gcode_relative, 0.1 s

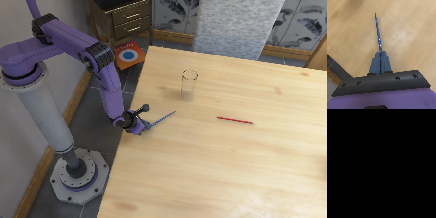R 451 15 739, 44 43 -79, 71 -70 1, 7. Camera 576 -567 1670, -6 59 -80, 99 16 4

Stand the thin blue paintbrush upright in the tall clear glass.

G91 G1 X0.0 Y0.0 Z0.0 A0.0 B0.0 C0.0 S0.1
